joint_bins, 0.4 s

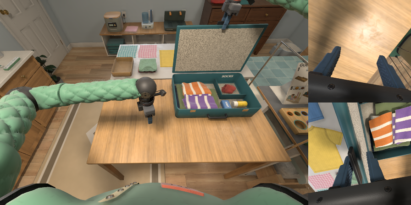R joints 98 40 -99 61 -79 89 -71, 990 -437 1259, 0 9 -100, -100 -1 0, 27. L joints 60 36 -83 129 64 -96 15, 510 14 1021, 0 0 -100, -96 -27 0, 71. Torso joints 866. Base. Head 0 52. Camera 133 -27 1620, 61 1 -79, 0 -100 -2

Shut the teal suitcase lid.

129 145 131 158 124 116 140 61 128 128 128 128 128 128 128 164 128 128 128 128 128 128
